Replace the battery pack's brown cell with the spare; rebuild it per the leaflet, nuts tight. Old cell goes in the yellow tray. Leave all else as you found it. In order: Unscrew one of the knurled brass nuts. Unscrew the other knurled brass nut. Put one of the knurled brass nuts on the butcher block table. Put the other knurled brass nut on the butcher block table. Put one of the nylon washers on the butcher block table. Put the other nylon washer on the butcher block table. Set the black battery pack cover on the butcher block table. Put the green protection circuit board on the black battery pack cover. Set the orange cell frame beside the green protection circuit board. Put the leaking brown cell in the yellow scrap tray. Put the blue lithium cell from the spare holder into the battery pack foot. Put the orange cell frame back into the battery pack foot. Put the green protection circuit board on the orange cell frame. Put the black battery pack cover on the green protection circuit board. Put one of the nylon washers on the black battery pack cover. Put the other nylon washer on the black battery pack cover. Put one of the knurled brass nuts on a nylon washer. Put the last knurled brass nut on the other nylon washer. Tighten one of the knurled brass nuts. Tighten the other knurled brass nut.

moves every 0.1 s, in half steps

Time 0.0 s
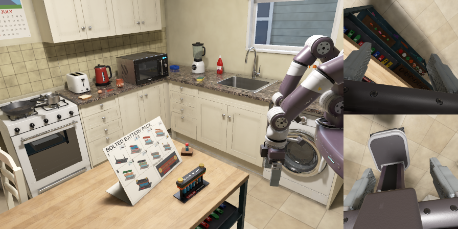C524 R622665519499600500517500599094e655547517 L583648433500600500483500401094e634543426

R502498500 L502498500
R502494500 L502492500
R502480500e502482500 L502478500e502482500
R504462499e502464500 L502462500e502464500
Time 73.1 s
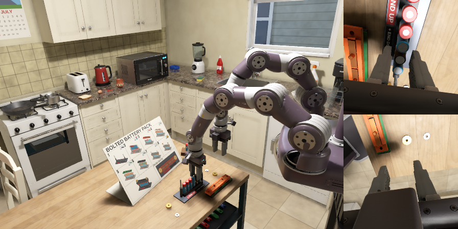C524 R550672514499600500430499572043e588556509 L519694495501600500431500572032e550580467

L502508499
hold
hold
L502498499500500500480
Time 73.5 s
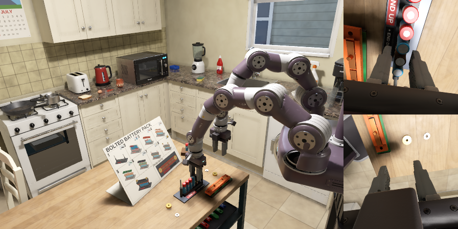C524 R551672514499600500430499572043e588556509 L519695495500600500430500571032e549581468

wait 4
L502498499500500500494
hold
hold
L502484499
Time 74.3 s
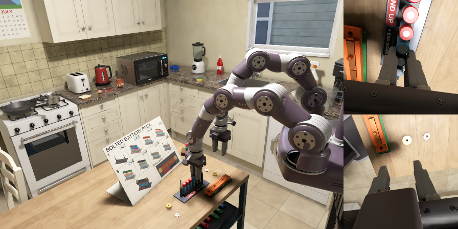C524 R551672514499600500430499572043e588556509 L519695495500600500430500571017e549581468

L502470499
L502452499
L504442498
L504436498
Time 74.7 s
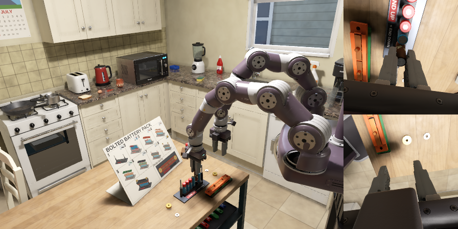C524 R551672514499600500430499572043e588556509 L519685495500600500430499571017e551574466

L502440499
L500452500
L502466499
L502482499
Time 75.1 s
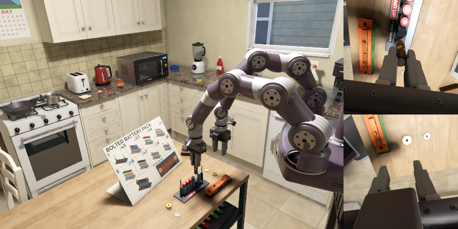C524 R551672514499600500430499572043e588556509 L519676495500600500430500571017e553566464

L502492499
hold
hold
L502470499
L502440499
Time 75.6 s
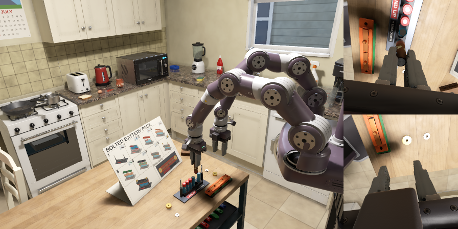C524 R550672514499600500430499572043e588556509 L519674495500600500430500571017e554565464

L503430501
L504440500
L502464499
hold
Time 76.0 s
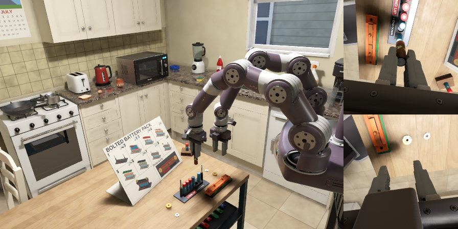C524 R551672514499600500430499572043e588556509 L519662495500600500430500571017e557557461

hold
L502498499
E498500
E482500
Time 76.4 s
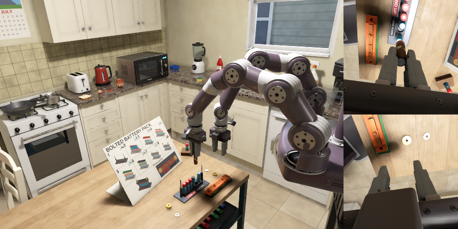C524 R550672514499600500430499572043e588556509 L519662495500600500430500571017e557557461

E454500
E419500
E389500
E372500
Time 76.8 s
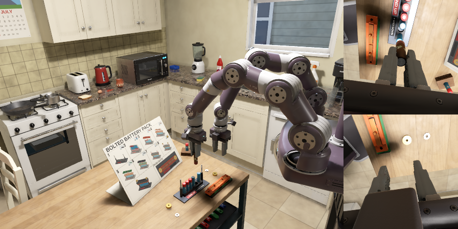C524 R551672514499600500430499572043e588556509 L519662495500600500430500571017e557557461

E371500
E388500
E419500
hold
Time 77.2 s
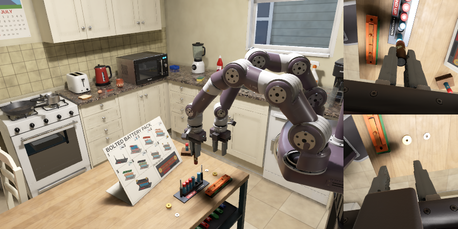C524 R551672514499600500430499572043e588556509 L519662495500600500430500571017e557557461

hold
hold
hold
hold
hold
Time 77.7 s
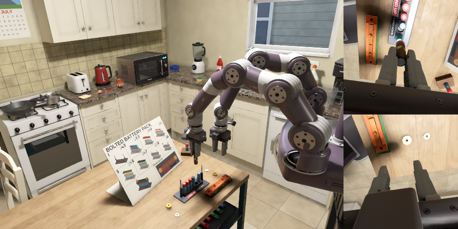C524 R551672514499600500430499572043e588556509 L519662495500600500430500571017e557557461

hold
B500498500
B499492499
B499483498
B498474497
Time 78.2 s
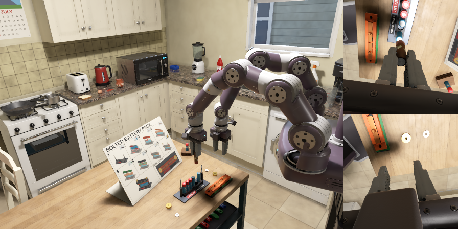C524 R552672516500600501430499572043e590556512 L520662497500600501430500572017e558557464

B497465495
B496456494
B495448493
B495442493
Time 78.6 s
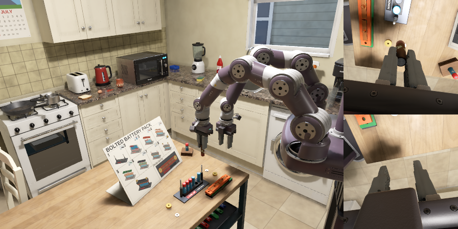C524 R563672533500600500432499573043e600556528 L531662515500600500431500573017e568557481

B494437492
B494433491
B493430491
B494429491
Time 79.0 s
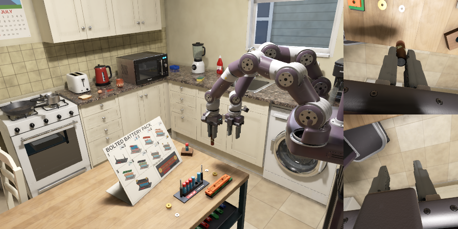C524 R580672558500600500433499575043e617556552 L548662541500600500433500574017e584557506

B493429491
B494430491
L500498498 B494432491
B494437492
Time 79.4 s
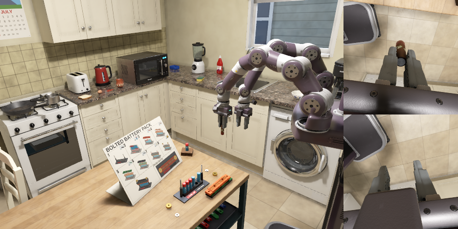C524 R599672585499600500435499576043e636556578 L567662569500600500435500576017e601557532

B494442492
B495449493
B496456494
B497464496
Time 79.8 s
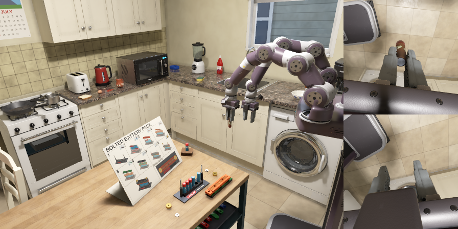C524 R615672605499600500437499578043e651556596 L581662589500600500437500577017e615557551

B498473497
B499482498
B499491499
B502497500
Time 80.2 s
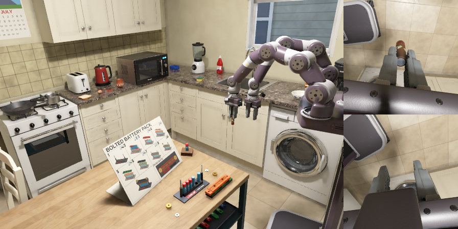C524 R620672612499600500438500578043e656556603 L587662597500600500437500578017e620557559

B506499500
B512498501
B517496501
B523494502
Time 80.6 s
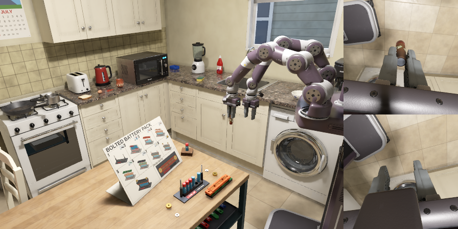C524 R617672614499600501437499578043e653556607 L583662599500600500437500578017e617557562

B528492502
B533491503
B537490503
B542490504
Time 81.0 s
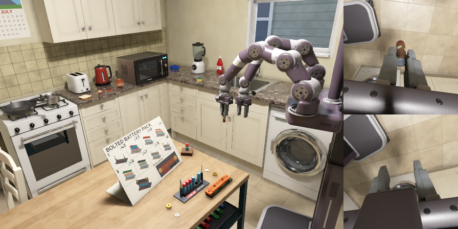C524 R607672624499600500437499578043e643556617 L574662609500600500437500577017e608557572

B546489504
B550487504
B553486504
B557485505
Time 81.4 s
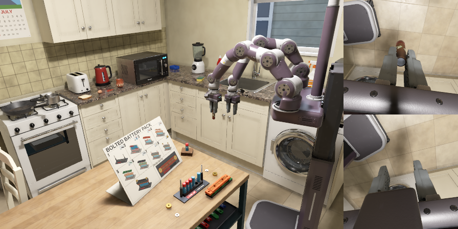C524 R591672639499600500436499577043e628556632 L558662623500600500436500576017e593557586

B560485505
B562484505
B563484505
B565483506
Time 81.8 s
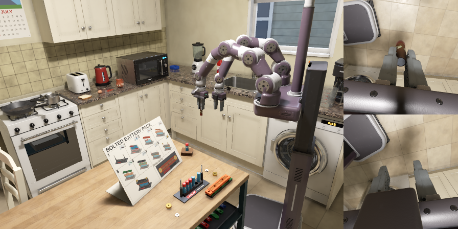C524 R572672657499600500435499576043e608556650 L539662640500600500434500576017e574557604

B566483506
B568483506
B568483505
B567483505
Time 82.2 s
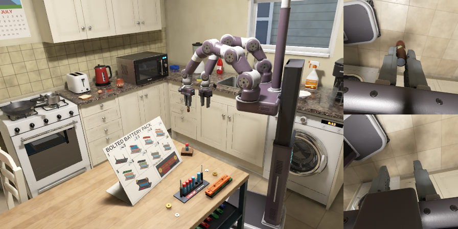C524 R550672676499600500433499575043e587556670 L517662659500600500433500574017e553557623

B566483506
B566483506
B564483505
B562484505
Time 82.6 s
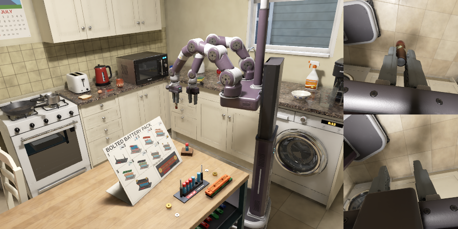C524 R528672695499600500432499574043e565556689 L496662677500600500432500573017e533557642

B559485505
B557486505
B553486504
B550487504
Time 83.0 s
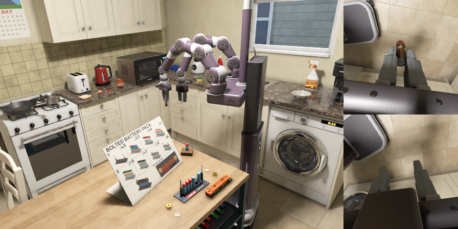C524 R509672711499600500431499573043e546556706 L477662693500600500431500572017e515557658

B545488504
B542489504
B537490503
B533492502
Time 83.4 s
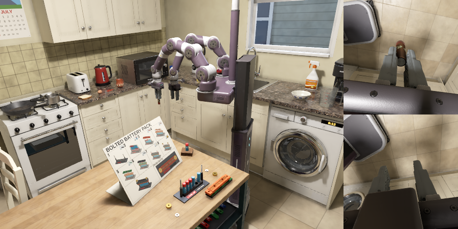C524 R495672723499600500430500572043e532556718 L463662704500600500430500572017e501557670

B527493502
B522494502
B517496502
B512497501
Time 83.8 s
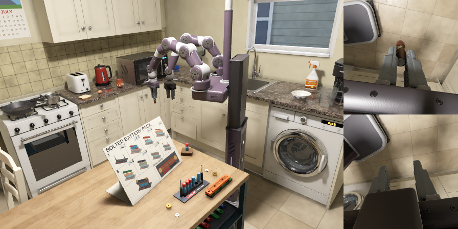C524 R487672729499600500430500571043e524556724 L455662710500600500430500571017e493556676

B506498500
hold
hold
hold
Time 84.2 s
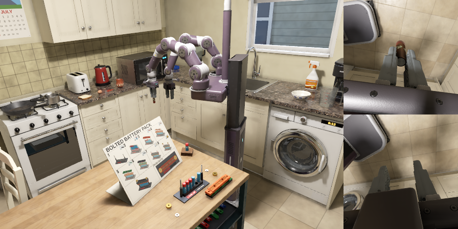C524 R486672730499600500430499571043e523556725 L454662711500600500430500571017e492556677

hold
hold
E501500
E515500
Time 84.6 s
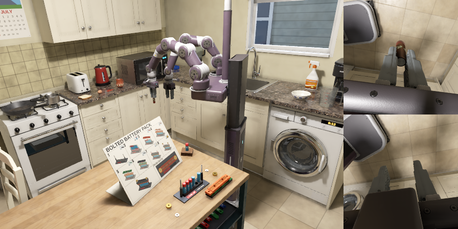C524 R486672730500600500430499571043e523556725 L454662711500600500430500571017e492557677

E540500
E573500
E605500
E631500
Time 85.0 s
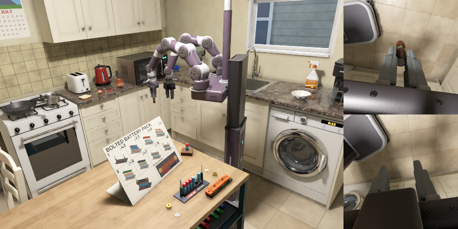C524 R486672730499600500430499571043e523556725 L454662711500600500430500571017e492557677

E648500
E655500
E650500
E634500
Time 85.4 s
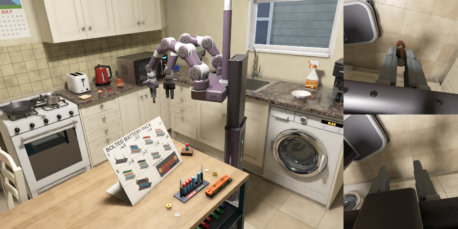C524 R486672730499600500430499571043e523556725 L454662711500600500430500571017e492557677

E608500
E575500
hold
hold
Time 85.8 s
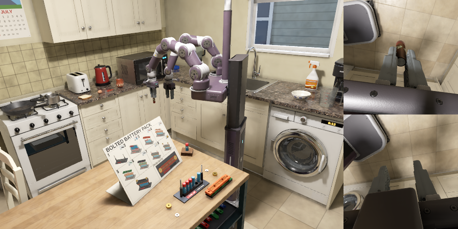C524 R486672730499600500430499571043e523556725 L454662711500600500430500571017e492557677

hold
hold
hold
hold
hold
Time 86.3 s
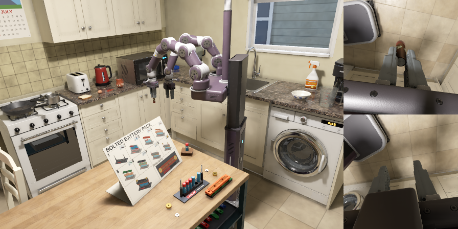C524 R486672730499600500430499571043e523556725 L454662711500600500430500571017e492557677

L499502472498498502500
L494506444496496502500
L490512414494494504500
L485514398492492506500
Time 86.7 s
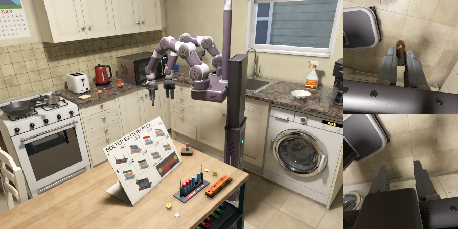C524 R486672730499600500430499571043e523556725 L452664698498600497427500569017e491555673

L485516388490492506500
L485514388490492506500
L485514388490492506500
L485516388488490506500
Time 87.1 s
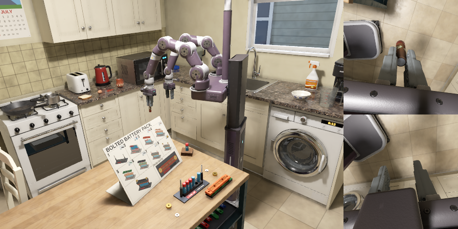C524 R486672730499600500430499571043e523556725 L448668675494599491423501564017e488553663

L485516388488490506500
L485514388490492506500
L485514388490492506500
L485514388490492506500
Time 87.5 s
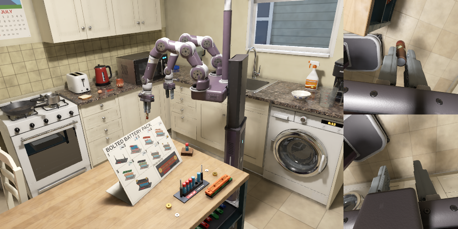C524 R486672730499600500430499571043e523556725 L445671652491598485419502559017e484554652

L485514388488492506500
L483514388488492508500
L483514388490490508500
L485514388490490506500
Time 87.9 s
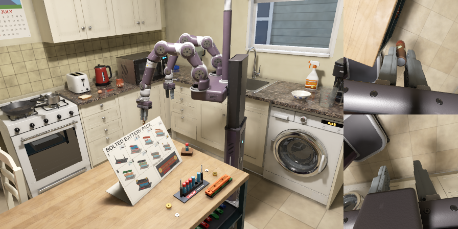C524 R486672730499600500430499571043e523556725 L441675628488597478416502554017e481558640

L485514388490492506500
L483514388488492508500
L483514388488490508500
L485514388490490506500
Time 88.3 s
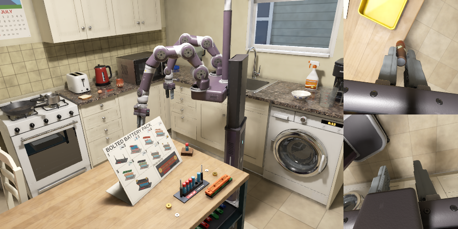C524 R486672730499600500430499571043e523556725 L437679605485595471412501548017e480563628

L485514390490492506500
L483514390488492506500
L483512390488492508500
L485510394490492508500
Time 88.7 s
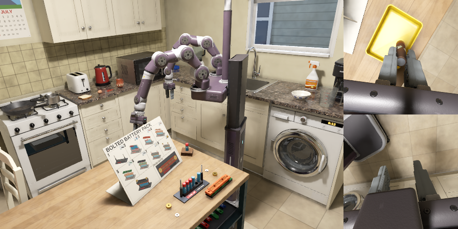C524 R486672730499600500430499571043e523556725 L434682581483592464410500543017e479570616

L490508414492494506500
L492506438494496504500
L495500466
L498498490496498502500
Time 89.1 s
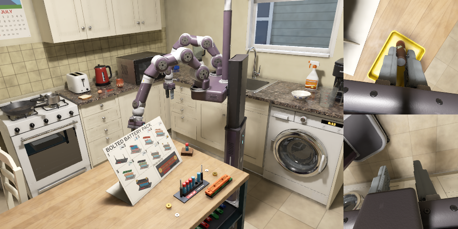C524 R486672730499600500430499571043e523556725 L432684570482590461408500540017e479574609

hold
L502496502
hold
hold
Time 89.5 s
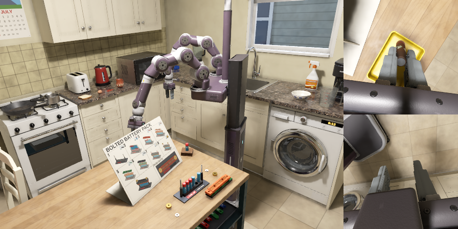C524 R486672730499600500430499571043e523556725 L432684570482590460408500540017e479575609

hold
hold
L504496502
hold
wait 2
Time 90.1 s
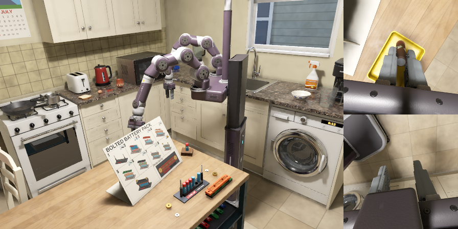C524 R486672730499600500430499571043e523556725 L432684570482590460408500540017e479575609

L504510502500500500509
L504526502
L504538502
L502542502
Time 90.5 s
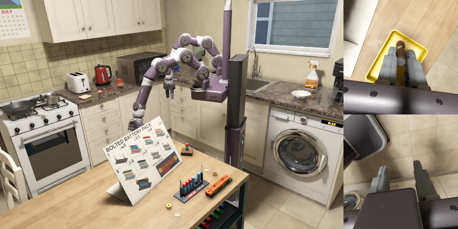C524 R486672730499600500430499571043e523556725 L432689570483590460408500540018e478579609

L504538502
L504528502
L504516502
L504508504
